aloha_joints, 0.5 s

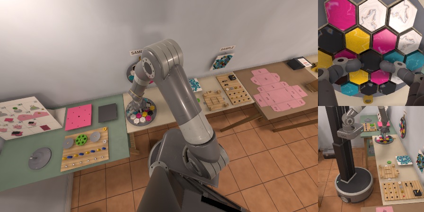R joints -53 47 9 110 -17 25 -60, 297 446 28, -3 5 -100, -53 84 6, 36, tips 0 -31 158, 30 110 167, 0 28 160, -30 111 167. Torso joints 830. Base. Head 19 64. Camera -2 177 878, 41 14 -90, 32 -95 0
[-0.917, 0.826, 0.164, 1.927, -0.301, 0.436, -1.039, 0.23, 0.000, -0.031, 0.158, 0.030, 0.110, 0.167, 0.000, 0.028, 0.160, -0.030, 0.111, 0.167, 0.830, 0.000, 0.000, 0.000, 0.327, 1.121]

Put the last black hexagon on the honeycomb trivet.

[-0.917, 0.800, 0.167, 1.936, -0.305, 0.459, -1.044, 0.26, 0.000, -0.034, 0.158, 0.030, 0.110, 0.167, 0.000, 0.031, 0.160, -0.030, 0.111, 0.167, 0.830, 0.000, 0.000, 0.000, 0.325, 1.120]
